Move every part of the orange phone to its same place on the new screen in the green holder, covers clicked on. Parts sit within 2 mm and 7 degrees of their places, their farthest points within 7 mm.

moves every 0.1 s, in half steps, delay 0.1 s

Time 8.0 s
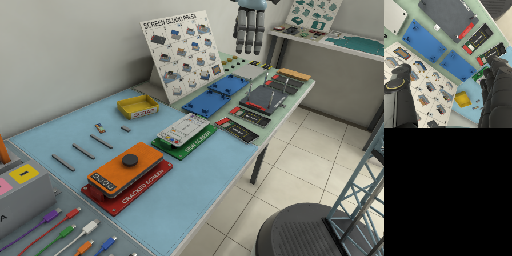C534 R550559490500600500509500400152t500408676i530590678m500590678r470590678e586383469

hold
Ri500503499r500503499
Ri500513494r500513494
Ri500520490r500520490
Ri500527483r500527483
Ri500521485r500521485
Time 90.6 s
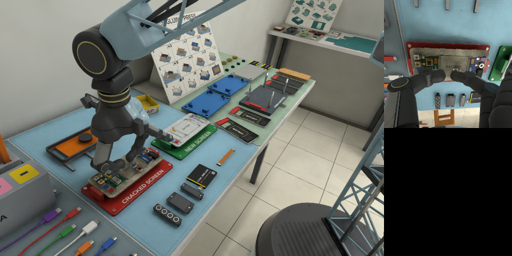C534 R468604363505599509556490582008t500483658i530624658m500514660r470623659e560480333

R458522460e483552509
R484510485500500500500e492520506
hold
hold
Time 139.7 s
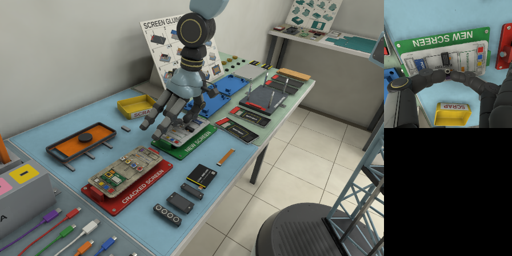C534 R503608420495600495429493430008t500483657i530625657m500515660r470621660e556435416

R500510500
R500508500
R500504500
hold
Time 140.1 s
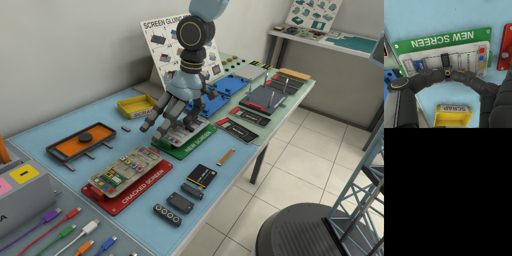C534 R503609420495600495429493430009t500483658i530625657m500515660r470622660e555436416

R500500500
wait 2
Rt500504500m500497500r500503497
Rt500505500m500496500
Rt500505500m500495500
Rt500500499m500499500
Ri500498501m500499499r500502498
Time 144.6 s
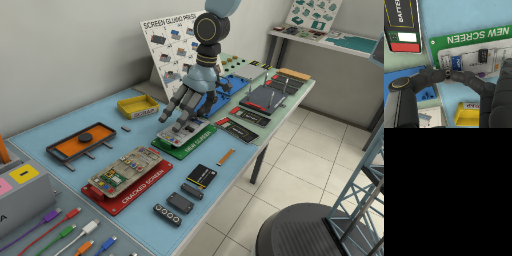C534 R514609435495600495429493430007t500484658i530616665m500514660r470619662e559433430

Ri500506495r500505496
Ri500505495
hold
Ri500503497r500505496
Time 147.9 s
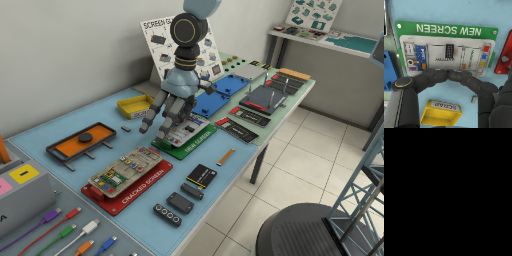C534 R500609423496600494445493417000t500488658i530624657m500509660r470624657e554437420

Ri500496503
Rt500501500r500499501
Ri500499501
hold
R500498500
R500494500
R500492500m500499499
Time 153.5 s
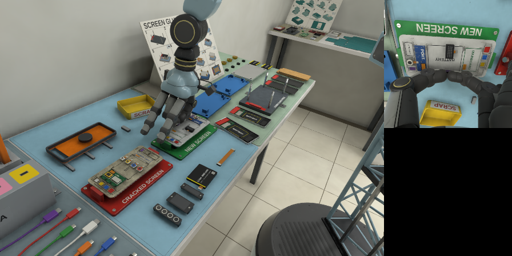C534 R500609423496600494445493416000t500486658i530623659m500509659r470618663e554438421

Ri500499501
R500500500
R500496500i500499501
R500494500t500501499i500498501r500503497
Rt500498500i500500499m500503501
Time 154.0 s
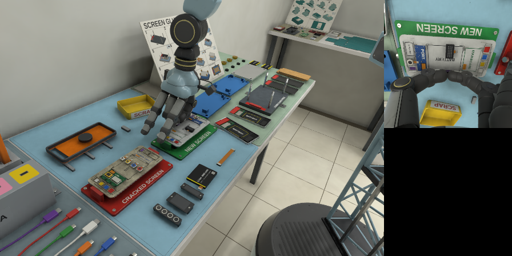C534 R500609423496600494445493416000t500487658i530620661m500509659r470618663e554437421

Rt500495500i500504496m500506501r500503497
Rt500495500i500505496m500506500
Ri500504497m500504500r500505496
Rr500506495
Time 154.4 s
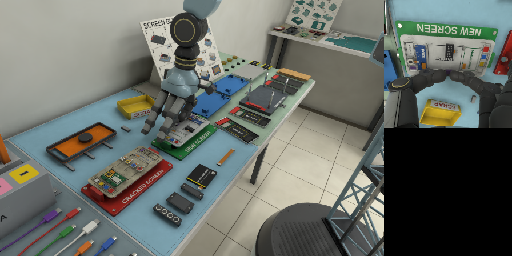C534 R500609423496600494445493416008t500483658i530624657m500515660r470615665e555437420

hold
Rr500505496
Rr500505496
Rr500505496
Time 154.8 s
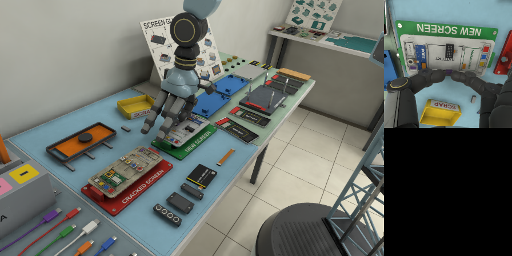C534 R500609423496600494445493416010t500482658i530625657m500516660r470619662e555437420

Rr500504496
Rr500503497
Rr500504496
R500498500
R500494500
R500492500
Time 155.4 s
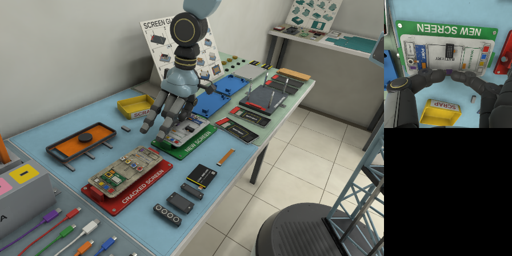C534 R500608423496600494445493416010t500482658i530625657m500516660r470622660e555437420

hold
hold
hold
R497500497500498500500
R494502494
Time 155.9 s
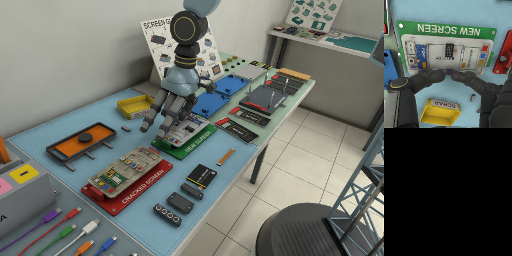C534 R500608423496600494446493416010t500482658i530625657m500516660r470622660e555436420

R496506496500498500500
R499508499
R500508500
R501508499
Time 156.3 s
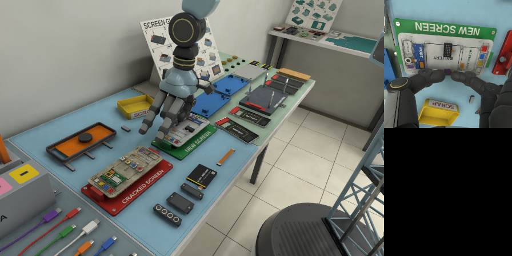C534 R499609422496600494447493416010t500482658i530625657m500516660r470622660e554438420

hold
hold
hold
hold
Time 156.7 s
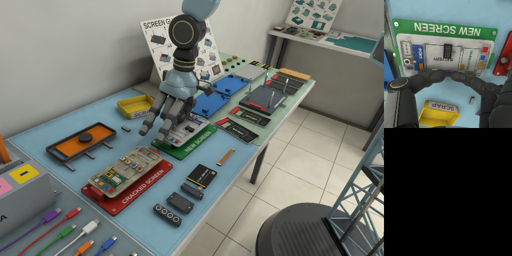C534 R499610422496600494447493416010t500482658i530625657m500516660r470622660e554438420

hold
Rt500503500m500497500r500503497
Rt500505500m500495500
Rm500495500
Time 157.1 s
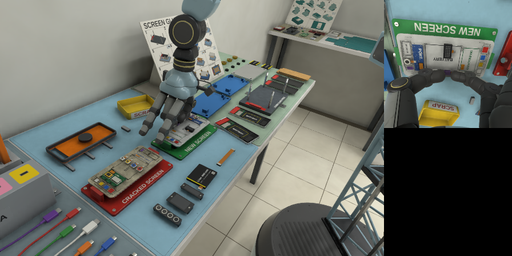C534 R499610422496600494447493416007t500484658i530625657m500514660r470621660e554438420

Rt500500499m500499499
Ri500497502r500503498
Ri500496503r500502498
Ri500496503r500501499
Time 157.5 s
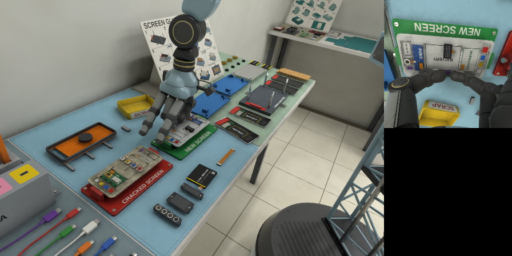C534 R499610422496600494447493416007t500483658i530622659m500514660r470622659e554438420

Ri500498502r500498501
Rm500499500r500497502
Ri500499501
hold
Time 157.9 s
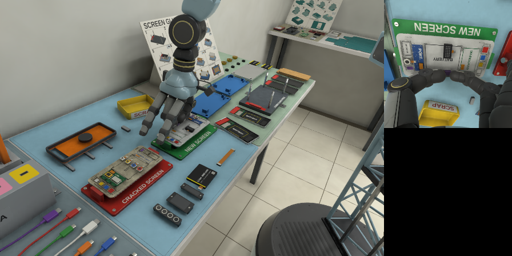C534 R499610422496600494447493416007t500483657i530620661m500514660r470619661e554438420

R500498500i500499501
R500496500
R500490500
R500482500
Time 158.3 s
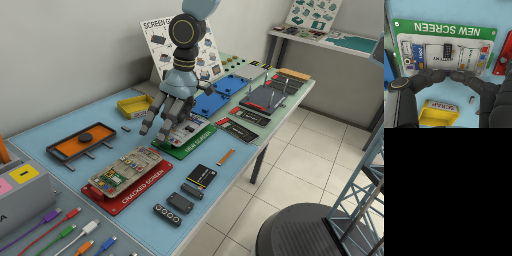C534 R499609422496600494447493416007t500483657i530619661m500514660r470619661e554437420

R512476517
R535474545500502500500
R550486566500504500500
R558510573500504500500
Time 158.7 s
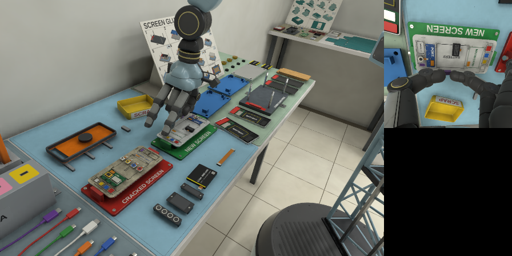C534 R505604430496600494446493416007t500483657i530619661m500514660r470619661e559432426

R545524555500504500500
R523522528
R504510507t500501500
R499504499
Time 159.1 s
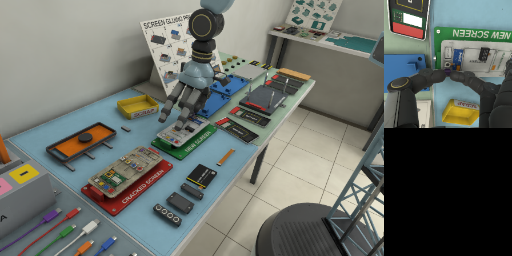C534 R511608437496600494444493417007t500483657i530619662m500514660r470619661e559434433

hold
hold
hold
R500500500500502500500
R501500501500504500500
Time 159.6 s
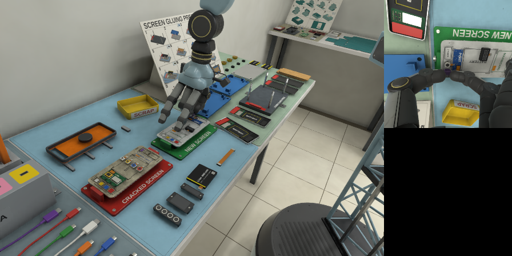C534 R511608437496600494444493417007t500483658i530619662m500514660r470619661e559434432

R501502501
R500504500
R500504500
R500504500
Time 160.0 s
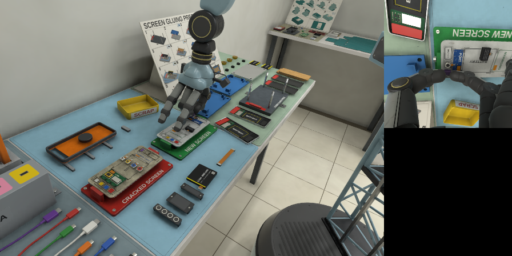C534 R511609437496600494443493418007t500483658i530619662m500514660r470619661e559434432

hold
hold
hold
hold
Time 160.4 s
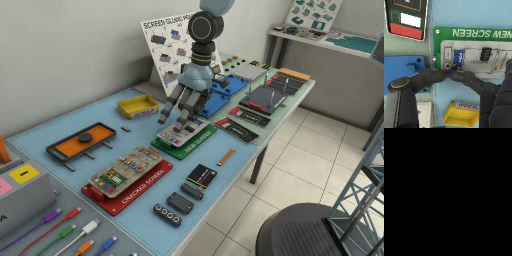C534 R511609437496600494443493418007t500483658i530619662m500514660r470619661e559435433

Rt500499500m500499500
Rm500501500
hold
Rt500498500i500501499m500503500r500502499
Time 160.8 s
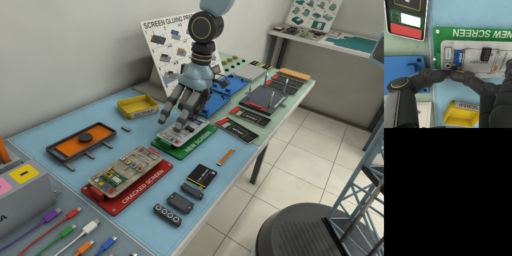C534 R511609437496600494443493418008t500483658i530619662m500514660r470619661e559435433

Ri500503497r500503497
Ri500504496r500503497
Ri500504497r500503497
Ri500503498r500503498
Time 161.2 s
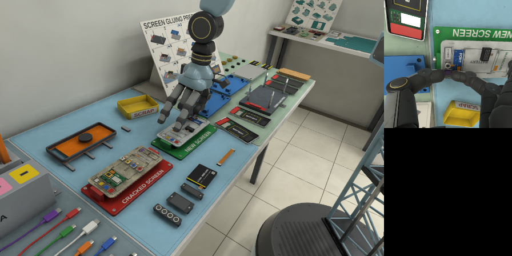C534 R511609437496600494443493418012t500481658i530623658m500516660r470623658e559435433

hold
hold
R500492500
R498482493
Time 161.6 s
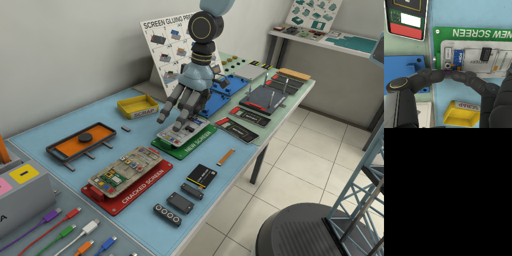C534 R511609437496600494443493418012t500481658i530625657m500516660r470625657e559434432

R497472460
R495472422
R491494400
R492520405
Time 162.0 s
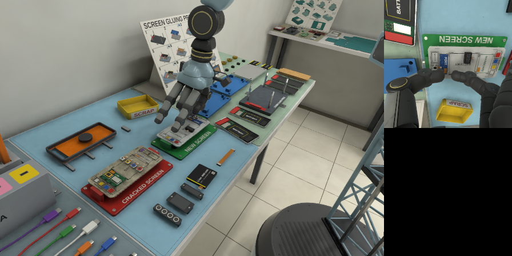C534 R510605424496600494443493418012t500481658i530624657m500516660r470625657e559430422

R495522442499498499500
hold
hold
hold
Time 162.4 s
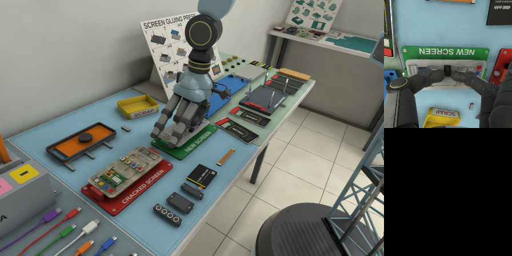C534 R509607416496600494443493418012t500481658i530624657m500516660r470625657e557433418

R500504500
R501506501500498500500
R501508501
R500506500
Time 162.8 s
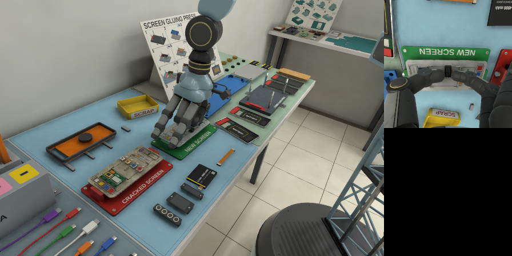C534 R509609416496600494444493417012t500481658i530624657m500516660r470625657e557433418

hold
hold
R500500503
R500502503
hold
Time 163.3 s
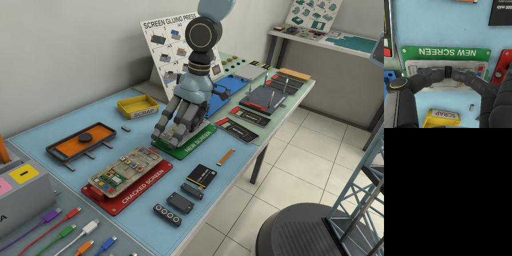C534 R509609417496600494444493417012t500481658i530624657m500516660r470625657e556434419

hold
hold
R501498499
hold
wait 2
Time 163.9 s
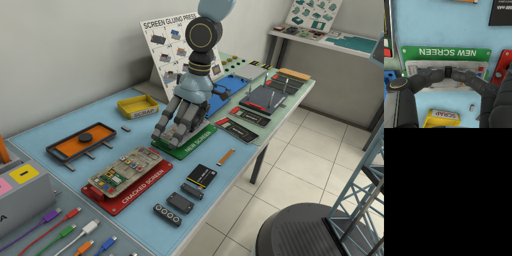C534 R509609416496600494444493417012t500481658i530624657m500516660r470625657e556434418

hold
Rt500503500m500496500
Rt500505500m500495500
Rm500495500
Rt500499500m500499499
Rt500499499i500499501m500498498r500498502
Ri500498502r500497502
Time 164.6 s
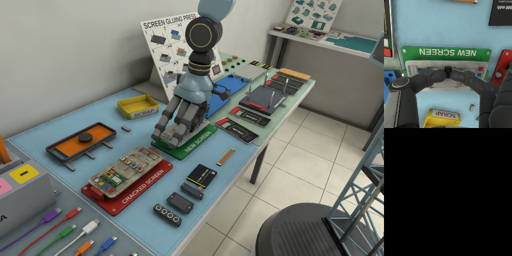C534 R509609416496600494444493417007t500483658i530624657m500514661r470625657e556434418

Rt500501499m500498499
Ri500498502r500498502
Rr500498502
hold
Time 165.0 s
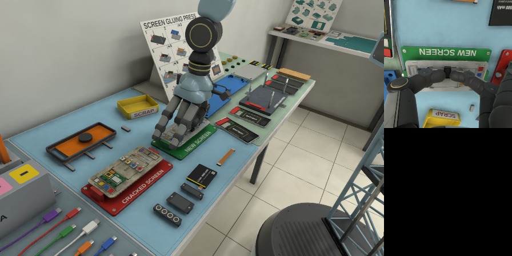C534 R509609416496600494444493417008t500482658i530622659m500513660r470622659e556434418

Rr500499501
R500498500r500499501
R500494500
R500488500r500501499
R500482500
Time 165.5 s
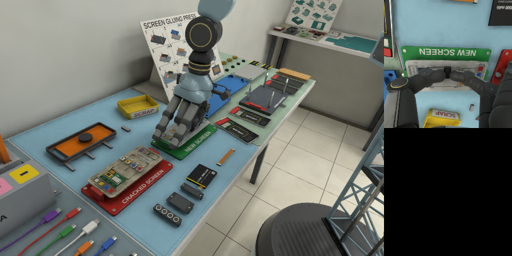C534 R509608416496600494444493417008t500482658i530622660m500513660r470619662e557433418

R510480515e514480500
R529480545r500499500e520476525
R542490566e522482552
R548508574
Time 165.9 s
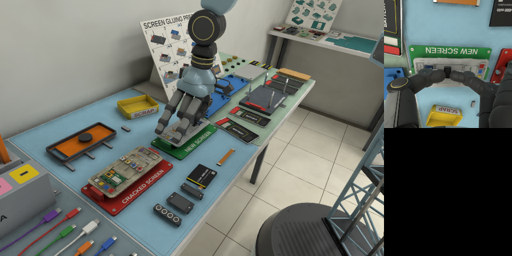C534 R513604422496600494444493417008t500482658i530622660m500513660r470620661e561429423

R538520556
R520518528
R504510507
R499504499
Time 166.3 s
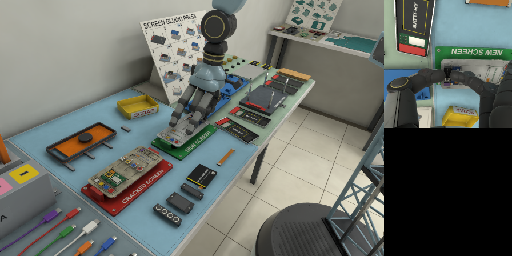C534 R519607432496600494444493417008t500482658i530622660m500513660r470619661e561430431

hold
hold
hold
R499500499
R499500496501498501500
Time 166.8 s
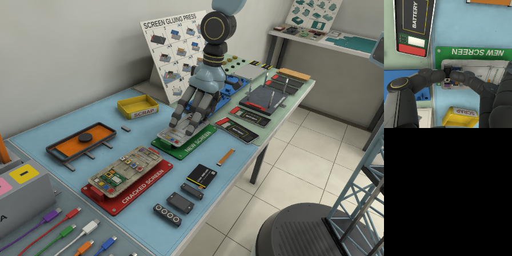C534 R519608432496600494444493417008t500482658i530622660m500513660r470619661e561431431

R500502497
R500504500
R499506501
R500506500
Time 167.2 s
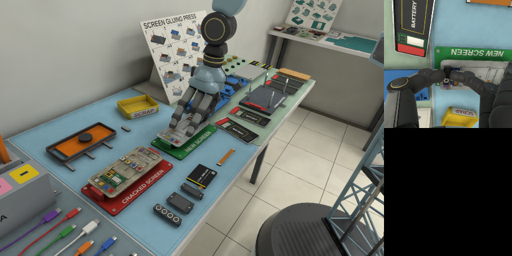C534 R519608431496600494445493417008t500482658i530622660m500513660r470619661e561431430

hold
hold
hold
Rm500499500
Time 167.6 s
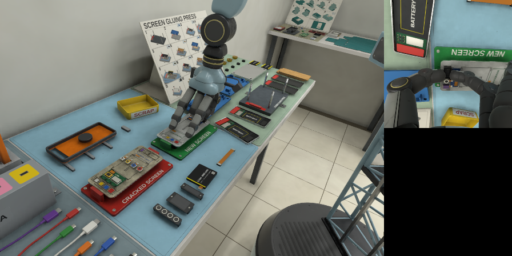C534 R519609431496600494445493417008t500482658i530622660m500513660r470619661e560431430

Rt500499500m500499500
Rm500501500
hold
Rt500498500i500501499m500504500r500502499
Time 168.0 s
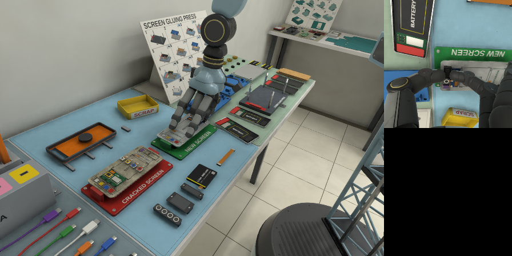C534 R519609431496600494445493417008t500482658i530622660m500514660r470619661e560431430

Rt500499500i500502498r500504497
hold
Ri500502498r500503498
hold
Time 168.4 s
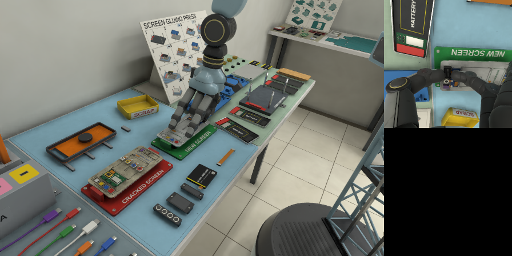C534 R519609431496600494445493417013t500481658i530624658m500517660r470624657e560431430

Ri500501499r500501499
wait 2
R500492500
R500482500t500499500m500501500
R494468494500496500500t500495500m500505500
R488460486500492500500t500492500m500508500
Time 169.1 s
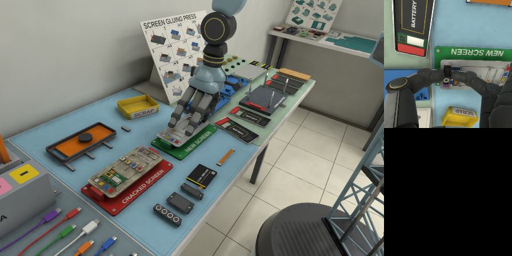C534 R519607431496600494445493417014t500480658i530624657m500518660r470624657e562429429

R475464468501480499500t500489501m500511500
R463476450501468499500t500488502m500511500
R448488430501456499500t500489500m500510500
R438496417501448499500
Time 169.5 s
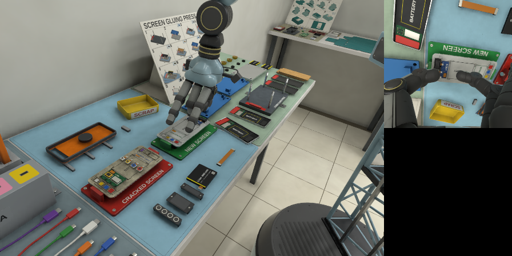C534 R513600423497600494460494408038t500469659i530624657m500530660r470624657e562427422

R432498412503444500500t500496499
R434500410503444500500
R434500410503446500500e474530452
R434500410501446501500e475532454
